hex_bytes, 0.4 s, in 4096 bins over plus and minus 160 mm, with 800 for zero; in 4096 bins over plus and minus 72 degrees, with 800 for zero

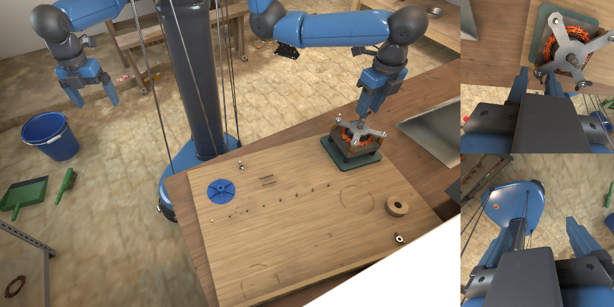R -415 479 586, 0 100 0, -100 0 -3, 94. L 345 509 537, 0 100 -1, -94 0 -35, 31. Base. Camera 635, -5 79 62, 100 6 0

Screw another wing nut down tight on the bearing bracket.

8008008008008008000007FF821816800800800E0E800800800
